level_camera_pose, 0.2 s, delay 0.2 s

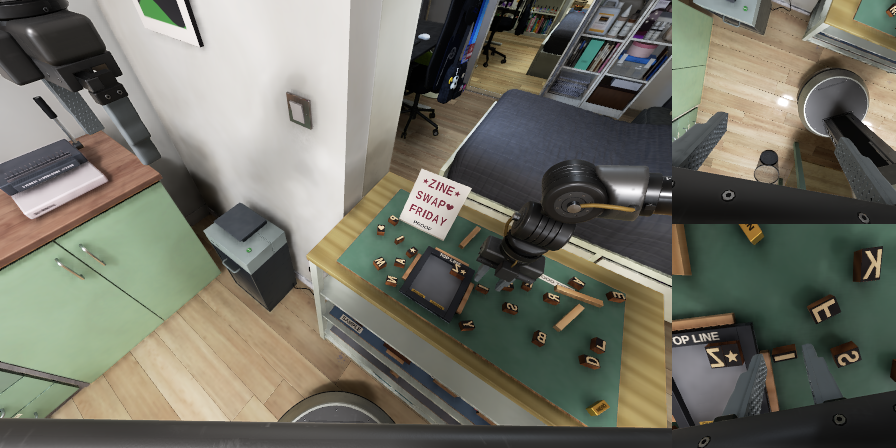R 368 575 301, -1 100 0, 85 1 -52, 37. L -266 178 286, 0 100 0, 85 0 -53, 110. Camera 628, 0 77 64, 100 0 0
R592644325499600500585501448037 L433545322500600500585500447110

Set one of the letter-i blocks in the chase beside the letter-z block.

R592648325499600500585500448037
